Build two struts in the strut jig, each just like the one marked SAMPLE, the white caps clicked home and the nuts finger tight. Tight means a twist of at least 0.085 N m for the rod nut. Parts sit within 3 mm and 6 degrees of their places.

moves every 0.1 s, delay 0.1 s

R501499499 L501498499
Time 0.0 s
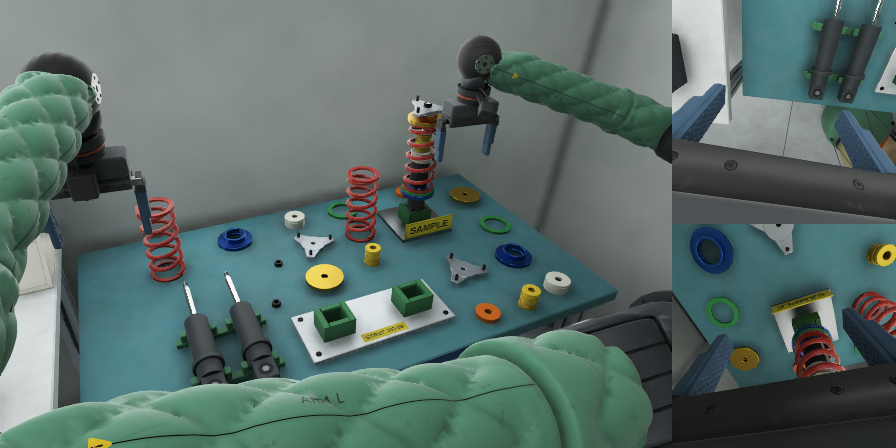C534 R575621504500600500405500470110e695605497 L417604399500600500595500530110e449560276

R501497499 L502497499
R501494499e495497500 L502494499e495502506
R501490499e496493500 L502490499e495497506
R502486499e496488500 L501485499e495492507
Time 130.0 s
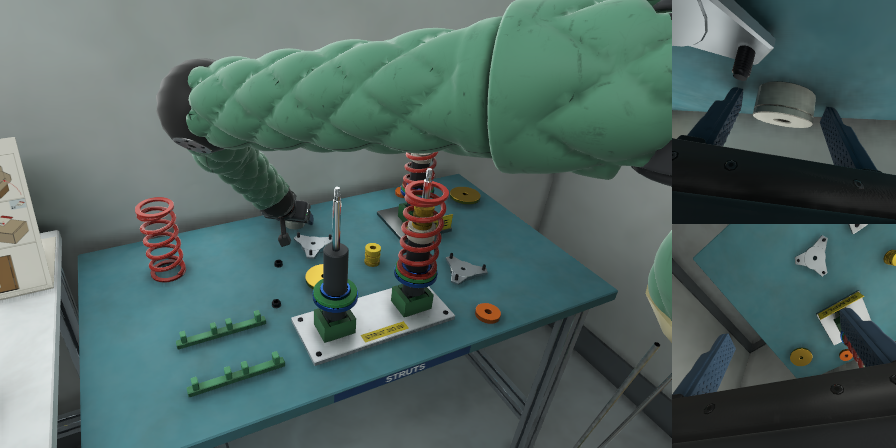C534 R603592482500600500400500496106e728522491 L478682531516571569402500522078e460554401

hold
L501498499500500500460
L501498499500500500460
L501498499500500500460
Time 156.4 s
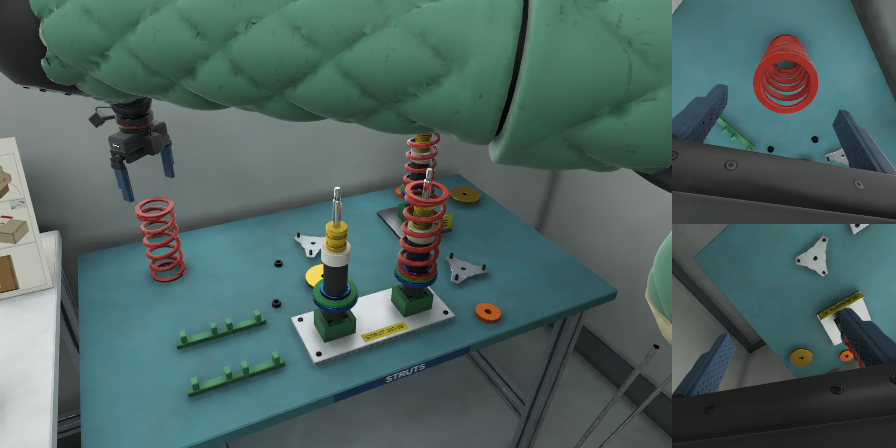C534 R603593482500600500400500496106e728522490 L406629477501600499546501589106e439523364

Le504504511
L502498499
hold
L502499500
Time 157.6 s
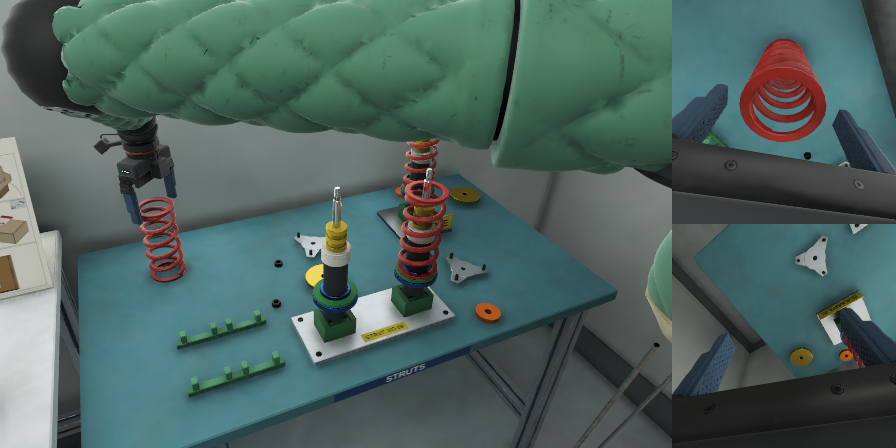C534 R603592482500600500400500496106e728522490 L406642478501600500537500593106e440529368

hold
hold
hold
hold
L502498499500500501460
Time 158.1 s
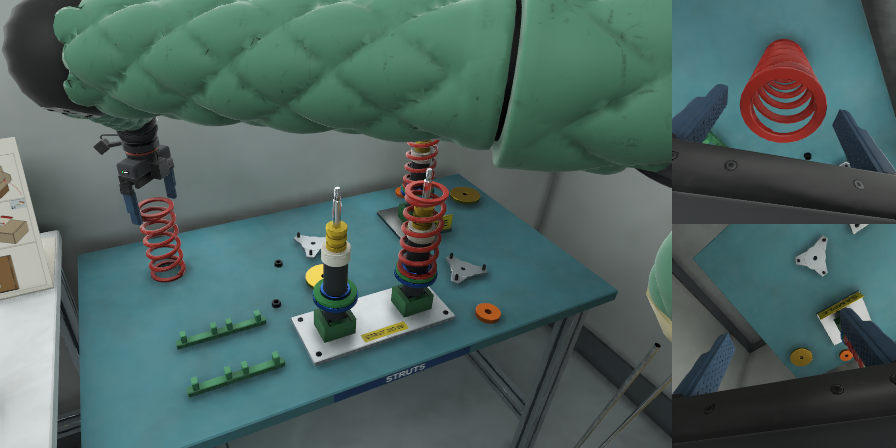C534 R603592482500600500400500496106e728522490 L406642478501600500537500593106e440530368

L502498499500500501460
L501497499500500500460
L501497499500500500460
L501498499500500500460
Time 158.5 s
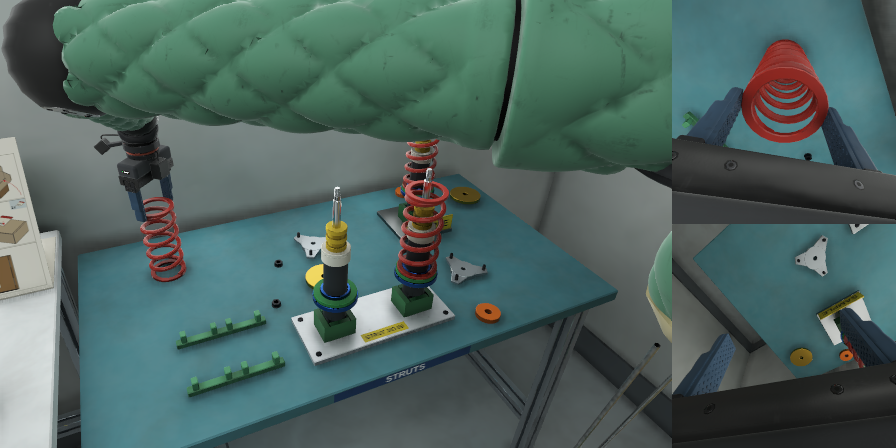C534 R603592482500600500400500496106e728522490 L406642478500600500537500593078e440530368

L502498499501500500490
L502498499501500500490
L501498499501500500490
hold
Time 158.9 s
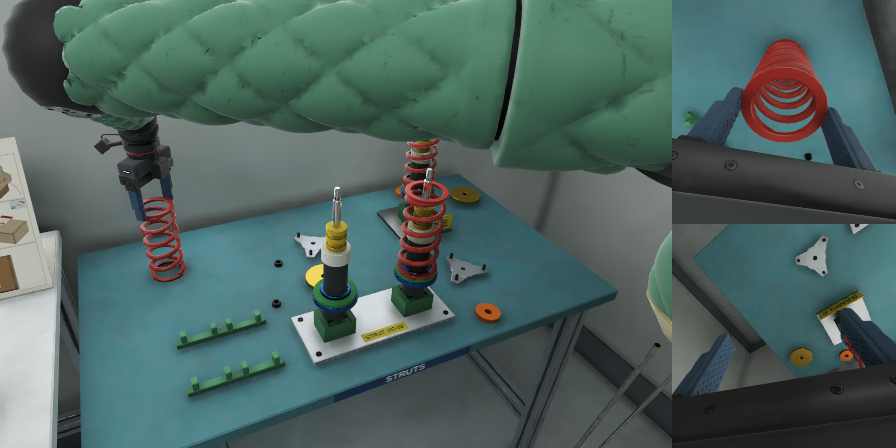C534 R603592482500600500400500496106e728522490 L406642478500600499537501593079e440530368

hold
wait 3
L503487499e503497508
L505474498
L510459495
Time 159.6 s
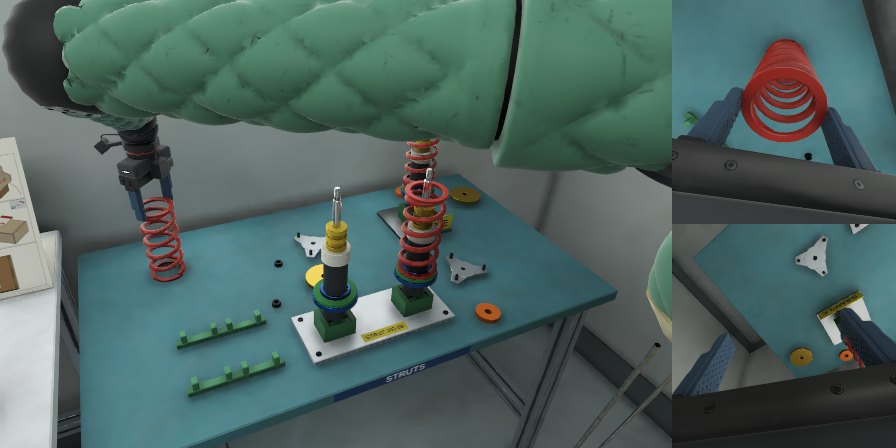C534 R603592482500600500400500496106e728522490 L407641478500600499537500593078e440529368

L519450490
L528448486500501500500e496482484
L534450484
L536455483500502499500
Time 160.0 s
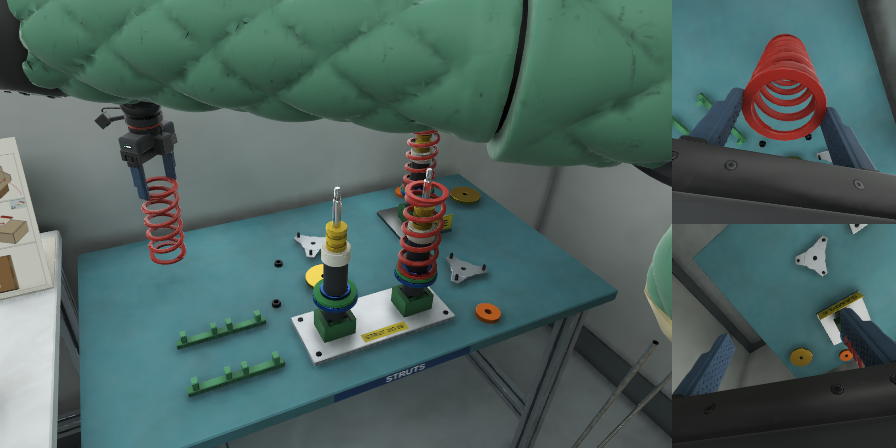C534 R603592482500600500400500496106e729521490 L413624475499600500537500593077e437520357

L537456483e497489482
L537456483e498487483
L536456483500501500500e499488485
L536455483e499491485
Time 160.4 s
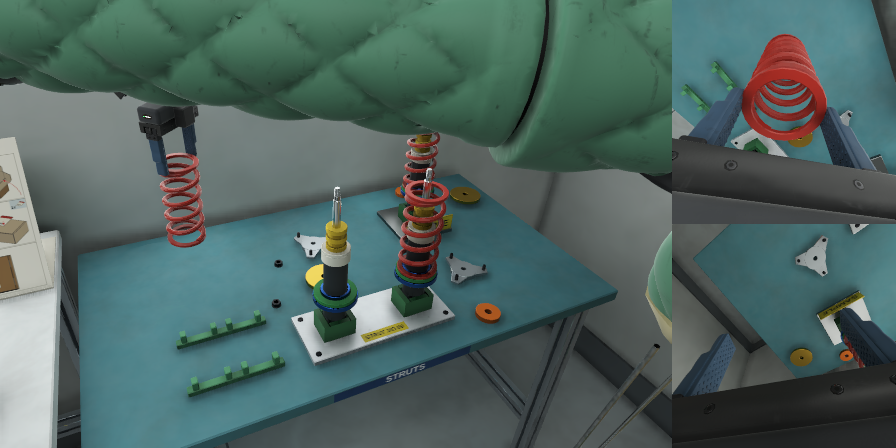C534 R603592482500600500400500496106e729522490 L428608467500600500539500592077e435514345

L537454482501502500500e499494485
L538454482e500492488
L538455482
L537455482500501500500
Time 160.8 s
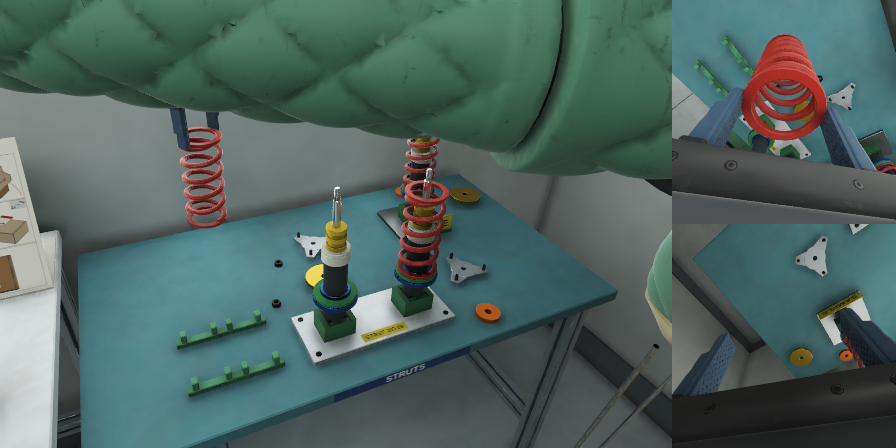C534 R603592482500600500400500496106e729522490 L442590460500600500541500591077e434511334

L537455483
L537456483500502499500
L538457483e501490497
L540458481
